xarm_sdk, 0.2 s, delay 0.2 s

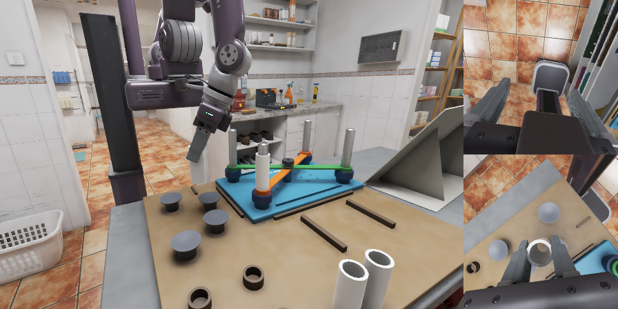R 18 -408 1031, -38 19 -91, 46 89 -1, 33. L 438 179 1137, 0 0 -100, 0 -100 0, 94. Base. Camera -108 -884 1192, 40 86 -32, 90 -43 -2
right.set_servo_cartesian([18.5, -408.0, 1031.5, -179.2, -25.1, 152.0])
right.set_gripper_position(301)
left.set_servo_cartesian([438.3, 179.4, 1136.7, -179.9, 0.1, 0.0])
left.set_gripper_position(850)
base.move(0.0, 0.0, 0.0)

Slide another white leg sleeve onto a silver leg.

right.set_servo_cartesian([75.3, -375.7, 1080.3, -180.5, -25.0, 126.3])
right.set_gripper_position(214)
left.set_servo_cartesian([438.2, 179.6, 1136.8, -180.0, 0.1, 0.0])
